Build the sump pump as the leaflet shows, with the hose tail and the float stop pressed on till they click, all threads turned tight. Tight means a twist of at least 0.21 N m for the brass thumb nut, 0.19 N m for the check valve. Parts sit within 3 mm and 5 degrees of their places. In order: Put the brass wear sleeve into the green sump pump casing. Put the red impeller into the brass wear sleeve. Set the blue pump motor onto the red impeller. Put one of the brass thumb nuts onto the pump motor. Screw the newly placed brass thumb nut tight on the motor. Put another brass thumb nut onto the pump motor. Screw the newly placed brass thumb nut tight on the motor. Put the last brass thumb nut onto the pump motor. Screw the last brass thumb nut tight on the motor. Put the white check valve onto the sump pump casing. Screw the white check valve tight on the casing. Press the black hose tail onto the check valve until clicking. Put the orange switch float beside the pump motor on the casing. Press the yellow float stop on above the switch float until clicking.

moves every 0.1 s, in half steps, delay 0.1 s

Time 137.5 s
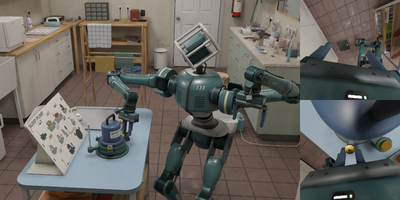C523 R467712632488598483420500560027e444656709 L606654553500600501420500560110e665632584

R503500499502614501500
R501500498502616501500e500492450
R502500497500598500510
R503500499500516500506
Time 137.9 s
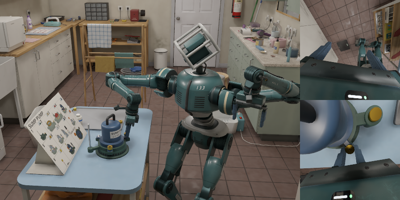C523 R467712632479598501505500600027e444654698 L605654553500600501420500560110e665632584

R502500501500430500500
R498500503498394499500
R498500503498386499500
R499500502500386500500e502500550
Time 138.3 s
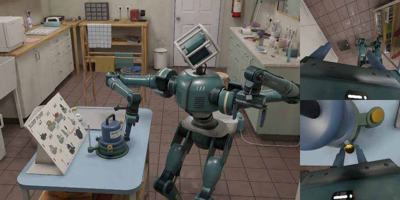C523 R468712632479598497488500599033e444655701 L606653553500600501420500560110e665632584

R497500501500384500500
R497500501500386500500
R497500501500402500485
R498500499500482500500
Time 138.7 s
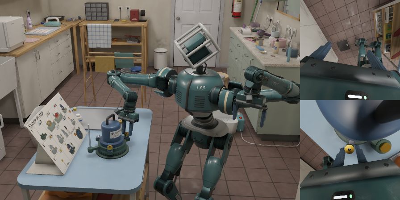C523 R467712632491598481411500545033e444656712 L606654553500600501420500560110e665632584

R503500499500568500500e498490474
R500500500502608501500
R501500498502616501500
R501500498502616501500
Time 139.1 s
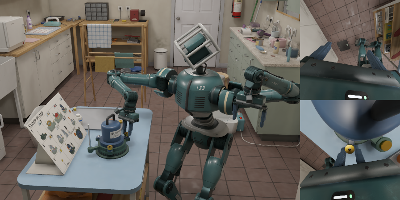C523 R467712632486598485426500568027e444655709 L606654553500600501420500560110e665632584

R501500498500614500500
R501500498499614502500e501494452
R501500498501598503510
R501500498500520500506
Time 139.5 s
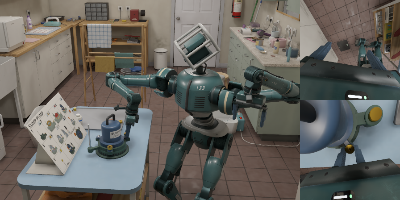C523 R468712632479598501505500600027e444654698 L606653553500600501420500560110e665632584

R500500500498432499500
R498500503498392499500
R499500504500384500500
R499500502500386500500e502500554
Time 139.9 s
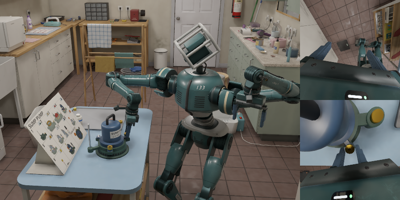C523 R467712632480598495477500597033e444655701 L606654553500600501420500560110e665632584

R497500501500386500500
R497500501500384500500
R498500499500400500485
R500500500500482500500
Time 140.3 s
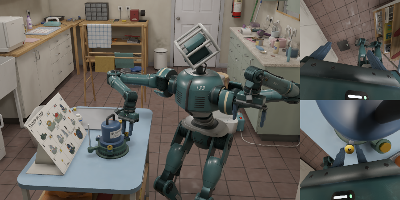C523 R467712632491598482411500545033e444656712 L606654553500600501420500560110e665632584

R502500501500568500500e497492479
R502500501502608501500
R502500501502614501500
R503500499500616500500
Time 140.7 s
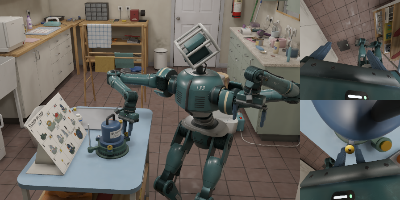C523 R467712632486598485426500568027e444655709 L606653553500600501420500560110e665632584

R503500499500614500500e501490445
R502500497500614500500
R502500497500600500510
R503500499500518500506
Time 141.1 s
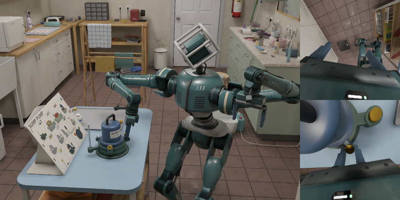C523 R467712632479598501505500600027e444654698 L606654553500600501420500560110e665632584

R502500501500430500500
R498500503498394499500
R498500503498386499500e501502552
R499500502500386500500
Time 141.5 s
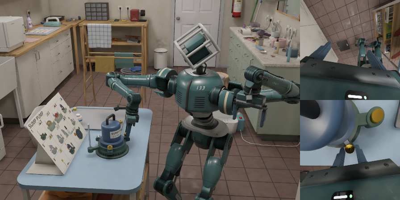C523 R468712632480598495477500597033e444655701 L606653553500600501420500560110e665632584

R497500501500386500500
R497500501500394500500
R497500501500410500500
R498500499500446500500
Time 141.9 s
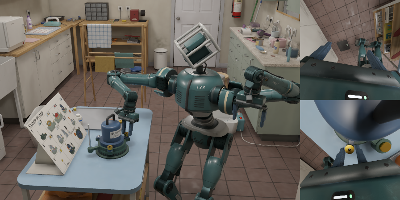C523 R467712632488598483417500556033e444656712 L606654553500600501420500560110e665631584

R500500500500482500500
hold
hold
R502500501500546500485e499488487
